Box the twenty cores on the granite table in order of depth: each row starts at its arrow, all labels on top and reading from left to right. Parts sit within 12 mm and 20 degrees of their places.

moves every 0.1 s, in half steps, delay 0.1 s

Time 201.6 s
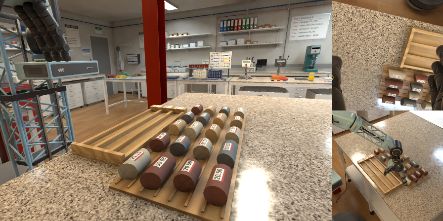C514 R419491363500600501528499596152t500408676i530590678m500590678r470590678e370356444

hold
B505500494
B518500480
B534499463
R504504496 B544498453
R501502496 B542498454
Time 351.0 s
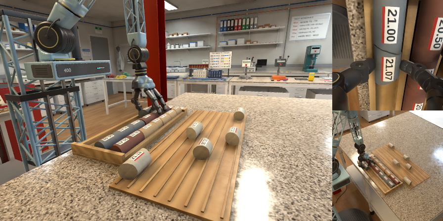C514 R472559483507600497590493456038t500468675i530597675m500530678r470597675e453375488

hold
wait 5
R500500500500500500500t500519494i500499501m500471490r500499501
Rt500506499i500499500m500491498r500499500
Rt500499500i500500499m500500501r500500499
Ri500500499m500500499r500499500
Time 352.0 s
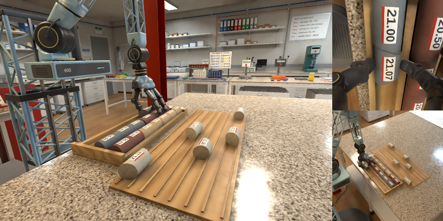C514 R473559483507600497589492456040t500468676i530596675m500531678r470596675e453375488

Rt500498500i500501500m500500499r500500501
Ri500500501r500500501
R500496500
R497484500r500499500
R497468497
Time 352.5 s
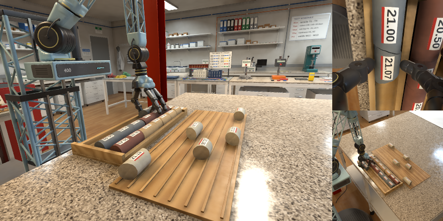C514 R473558483507600497589492456043t500466676i530597675m500532678r470597675e452375488

R500446482i500508496m500501500r500508496
R503434460i500517490r500517491
R503446426500500503500i500520488r500517490
R502468402i500516489r500516489
R505490389i500513490r500512490
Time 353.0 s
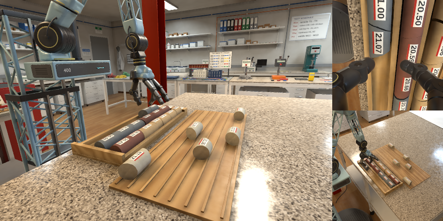C514 R472545473507600497590493456043t500466676i530613666m500532678r470612667e440365486

R507500387i500509493r500510492
R504504388502500501500r500507494
R505504386i500503498r500504497
R504506388500500503500
R506506389
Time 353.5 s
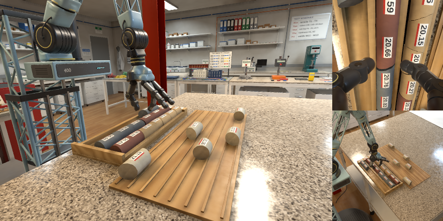C514 R474545444505600498590494456043t500466676i530624657m500532678r470624657e438366465

R507504390i500501499
R505504386500500500500i500502498
R504504388500500503500
R506506389
R507506390
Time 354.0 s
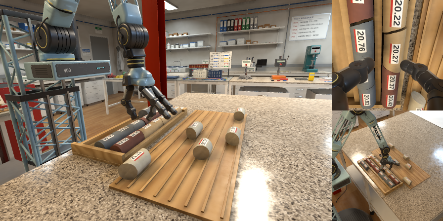C514 R476547416503600499590497456043t500466676i530623659m500532678r470625657e437371447

R504504388500500500500
R504504388
R506506389499500502500i500503497
R507506390499500502500e503534450
R507504390e500534450
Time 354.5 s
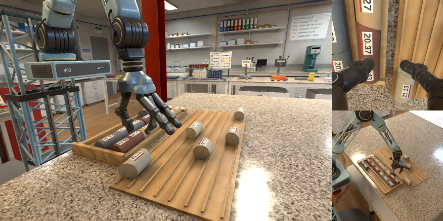C514 R478548387502600499590498457043t500466676i530623659m500532678r470625657e436378431

R504504393e498534451
R503504405
R503504429
R502502454
R500500479
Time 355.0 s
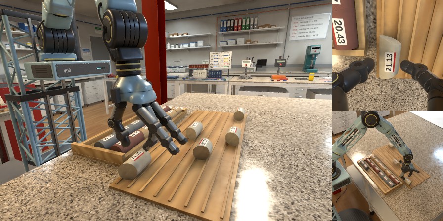C514 R479549364502600500590498457043t500466676i530622659m500532678r470625657e435387419

hold
R500498500
hold
R500504500t500498500m500502500
R500516500
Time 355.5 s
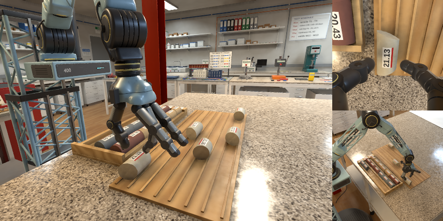C514 R479549362502600499590497457043t500466676i530622659m500532678r470625657e435388418

R500530500502500501500
R501540498
R501542498
R500532500
R499522502
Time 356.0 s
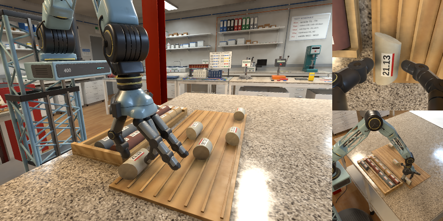C514 R479557362502600500590498456047t500464676i530622659m500534678r470625657e438393415

hold
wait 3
Rt500501500i500502498m500499500
Rt500504500m500495500
Rm500492500
Rt500504500m500496500
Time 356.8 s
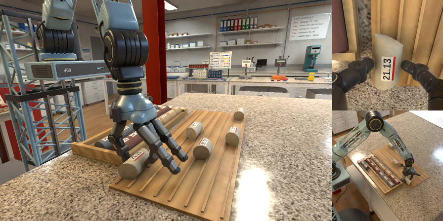C514 R479559362502600500590498456045t500465676i530622660m500533678r470625657e438395413

Rt500505499m500492498r500499501
Rt500515496i500499500m500478493r500495504
Rt500524492i500496503m500464485r500493506
Rt500526490i500493506m500461483r500493506
Rt500527490i500494504m500460483r500492506
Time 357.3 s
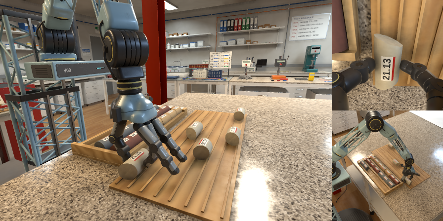C514 R479559362502600500590498456039t500468676i530617664m500530678r470621660e438394413

R500492500i500496503r500492506
R500480503i500496503r500492506
R500460503i500494504r500492505
R499442510i500497502r500492505
R495430533499496502500
